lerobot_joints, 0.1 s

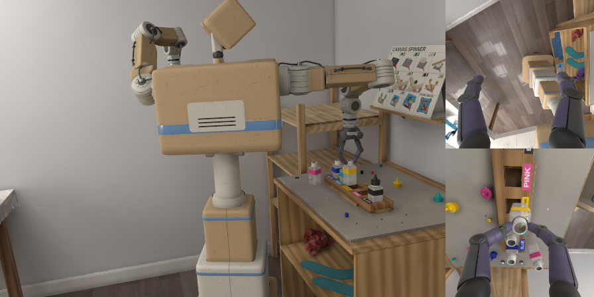R joints 93 81 -111 111 -72 -6 9, 269 -486 166, 0 1 -100, -34 94 1, 21, tips 0 -19 145, 0 19 146. L joints 138 13 -142 72 -72 55 -134, 454 279 451, 0 0 -100, 0 -100 0, 126, tips 0 75 146, 0 -74 147. Torso joints 628. Base. Camera -1441 -236 679, 96 16 -24, 15 -99 -8
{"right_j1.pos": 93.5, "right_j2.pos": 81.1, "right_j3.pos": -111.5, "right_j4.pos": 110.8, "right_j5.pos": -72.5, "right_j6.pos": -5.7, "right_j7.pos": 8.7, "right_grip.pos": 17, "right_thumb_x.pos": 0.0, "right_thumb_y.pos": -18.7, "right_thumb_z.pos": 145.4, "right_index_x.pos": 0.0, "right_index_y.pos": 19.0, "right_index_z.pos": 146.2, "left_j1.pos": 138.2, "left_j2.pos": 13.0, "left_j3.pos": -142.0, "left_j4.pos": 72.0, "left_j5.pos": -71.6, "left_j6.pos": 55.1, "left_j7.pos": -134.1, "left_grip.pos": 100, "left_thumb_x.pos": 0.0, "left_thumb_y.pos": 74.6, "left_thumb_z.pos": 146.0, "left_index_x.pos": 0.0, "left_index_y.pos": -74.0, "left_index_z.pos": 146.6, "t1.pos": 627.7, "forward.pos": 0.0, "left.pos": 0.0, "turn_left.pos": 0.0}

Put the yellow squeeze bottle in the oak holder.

{"right_j1.pos": 92.3, "right_j2.pos": 82.2, "right_j3.pos": -111.6, "right_j4.pos": 106.3, "right_j5.pos": -70.9, "right_j6.pos": -5.2, "right_j7.pos": 3.2, "right_grip.pos": 5, "right_thumb_x.pos": 0.0, "right_thumb_y.pos": -8.3, "right_thumb_z.pos": 141.7, "right_index_x.pos": 0.0, "right_index_y.pos": 3.3, "right_index_z.pos": 140.5, "left_j1.pos": 138.1, "left_j2.pos": 13.0, "left_j3.pos": -142.1, "left_j4.pos": 72.0, "left_j5.pos": -71.6, "left_j6.pos": 55.0, "left_j7.pos": -134.2, "left_grip.pos": 100, "left_thumb_x.pos": 0.0, "left_thumb_y.pos": 74.6, "left_thumb_z.pos": 146.0, "left_index_x.pos": 0.0, "left_index_y.pos": -74.0, "left_index_z.pos": 146.6, "t1.pos": 627.7, "forward.pos": -0.1, "left.pos": -0.1, "turn_left.pos": 0.0}
